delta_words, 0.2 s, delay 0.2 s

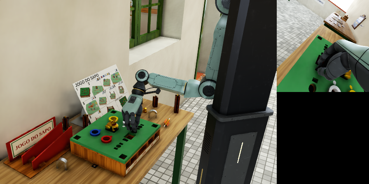R 7 734 1157, 6 99 -10, -53 -6 -85, 8, tips 20 42 148, 31 69 150, 8 70 150, -14 51 67. Base. Camera 857, 2 42 91, 100 -4 0

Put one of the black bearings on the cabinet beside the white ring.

R down 6 tipaway 0 close 8t502521492i498489495m499488495r500500500 B500500500
